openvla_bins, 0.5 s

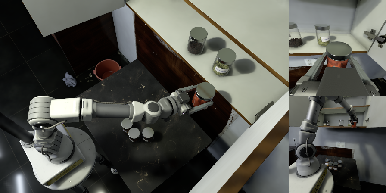R 229 -6 908, 86 -25 45, 45 79 -41, 71. Camera 1494, -2 -45 -89

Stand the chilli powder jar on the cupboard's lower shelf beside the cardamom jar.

165 113 95 130 145 162 196
